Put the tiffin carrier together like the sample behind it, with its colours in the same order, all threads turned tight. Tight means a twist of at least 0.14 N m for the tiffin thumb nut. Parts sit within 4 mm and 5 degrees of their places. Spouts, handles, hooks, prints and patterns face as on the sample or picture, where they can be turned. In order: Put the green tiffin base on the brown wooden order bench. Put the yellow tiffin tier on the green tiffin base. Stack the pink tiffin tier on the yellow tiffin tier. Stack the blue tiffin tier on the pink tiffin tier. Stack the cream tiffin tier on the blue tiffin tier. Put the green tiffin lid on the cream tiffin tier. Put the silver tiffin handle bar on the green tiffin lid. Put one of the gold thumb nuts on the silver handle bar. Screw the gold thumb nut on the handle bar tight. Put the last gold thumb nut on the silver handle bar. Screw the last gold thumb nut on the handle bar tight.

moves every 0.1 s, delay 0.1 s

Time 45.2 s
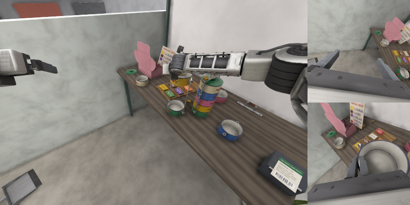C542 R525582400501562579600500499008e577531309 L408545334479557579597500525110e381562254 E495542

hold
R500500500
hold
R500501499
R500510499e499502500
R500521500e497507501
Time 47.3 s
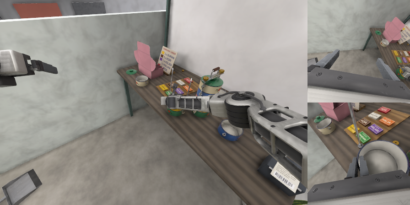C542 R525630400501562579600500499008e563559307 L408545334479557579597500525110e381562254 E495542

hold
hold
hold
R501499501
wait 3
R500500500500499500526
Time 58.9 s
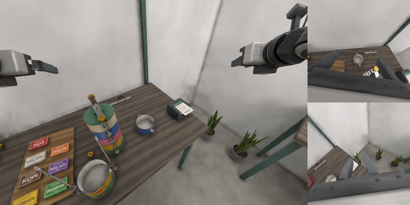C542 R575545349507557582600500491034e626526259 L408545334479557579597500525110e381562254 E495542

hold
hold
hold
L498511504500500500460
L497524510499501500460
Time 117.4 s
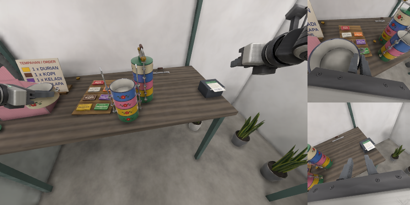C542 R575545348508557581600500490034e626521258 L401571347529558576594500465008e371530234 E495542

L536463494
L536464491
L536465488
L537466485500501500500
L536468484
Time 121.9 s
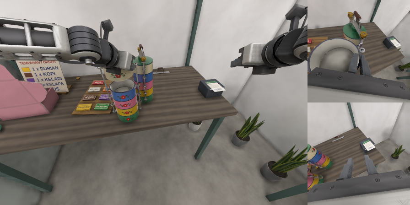C542 R575545348508557581600500491034e626522258 L479555363530559575593501463008e402509285 E495542

L500506500
L500506500
L500505500
L500505500
L500500500500500500500
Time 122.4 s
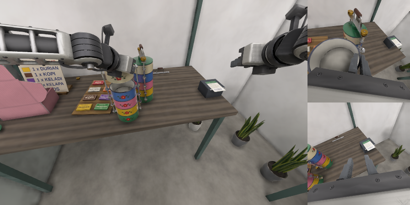C542 R575545348508557582600500491034e626522258 L479557364530558576593501463008e402511285 E495542

hold
hold
hold
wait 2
L500500501499501500500
L500501502
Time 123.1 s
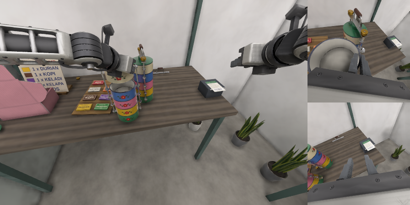C542 R575545348508557581600500491034e626522258 L479557363530559575593501463008e402511285 E495542

L499501501
hold
L499501499
hold
L500501499
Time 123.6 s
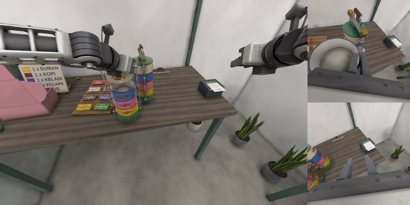C542 R575545348508557582600500491034e626522258 L479557363530559575593501462008e402511285 E495542

L501502499
L502502500
hold
L502502501
L501502502
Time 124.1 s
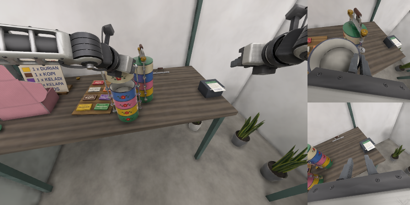C542 R575545348508557582600500490034e626522258 L479557363530559575593501462008e402511285 E495542

hold
L499502501
hold
hold
hold
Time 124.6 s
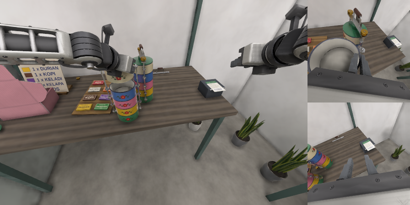C542 R575545348508557582600500491034e626522258 L479557364530559575593501462008e402511285 E495542

L500503501
L500504500
L500506500
L500507500
L500508500498500501500
L500500501499500500500
L500500501
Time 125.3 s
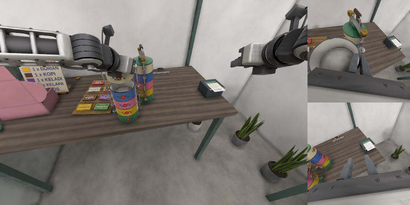C542 R575545348508557582600500491034e626522258 L479557364530558576593501463008e402511286 E495542

hold
hold
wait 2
L500501501499500500500
hold
L499501501
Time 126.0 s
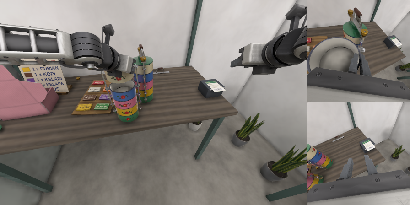C542 R575545348508557582600500490034e626522258 L479557364530560575593501463008e402511286 E495542

hold
L499501499
hold
L500502499
L501502499
L502502500
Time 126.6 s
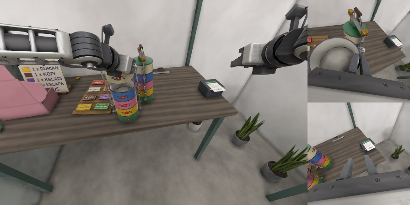C542 R575545348508557582600500491034e626522258 L479557363529559575593501463008e402511285 E495542

hold
L502502501
L502502502
L501502502
L499502502
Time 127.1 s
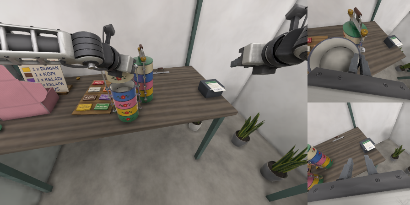C542 R575545348508557582600500491034e626522258 L479557364529559575593501463008e402511286 E495542

hold
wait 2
L500503500
L500504499
L500506500
L500507500
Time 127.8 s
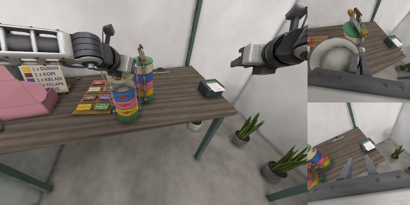C542 R575545348508557582600500491034e626522258 L479557363529559575593501463008e402512286 E495542

L500500501500500500500
L500500501499500500500
hold
hold
hold
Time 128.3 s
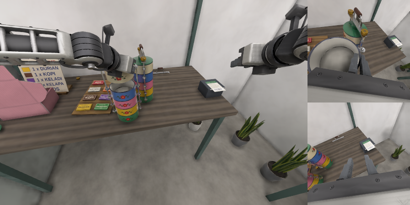C542 R575545348508557581600500490034e626522258 L479557363529559575593501463008e402511286 E495542

hold
L500501501499501500500
L500501501499501499500
L500501502
L499502501500501499500
L499502500
L499502499
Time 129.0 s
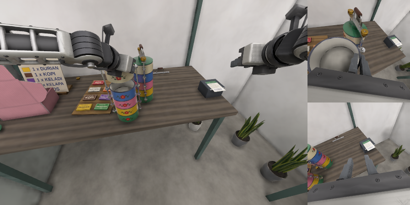C542 R575545348508557582600500491034e626522258 L479557363530559575593501462008e402512285 E495542

L500502498
hold
L502502499
L503501500
L503500501
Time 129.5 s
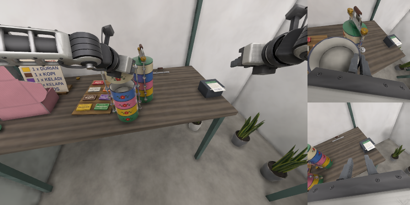C542 R575545348508557581600500491034e626522258 L479558363530560574593500462008e402512285 E495542

L502498503
L501499503
L499499502
L498499502
hold
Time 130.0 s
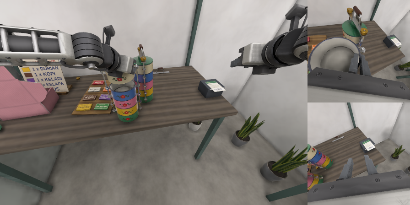C542 R575545348508557581600500491034e626521258 L479558364531560574592500462007e402512286 E495542

hold
L500500500
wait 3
L500501500
L500502498
L500503498
hold
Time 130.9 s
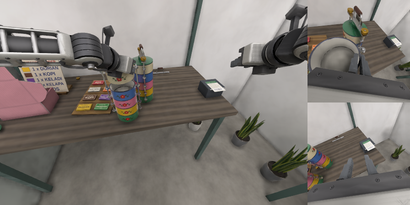C542 R575545348508557581600500491034e626522258 L479558363531560574592500462007e402513286 E495542

hold
hold
L500510500501500501500
L501520500
L501523500e500512504
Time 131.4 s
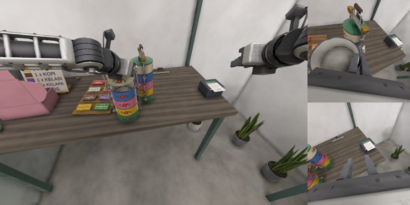C542 R575545348508557581600500491034e626522258 L479564363530559575593501462007e402515287 E495542

L500517500e501507503
L500509500
hold
hold
L500498500499500500500
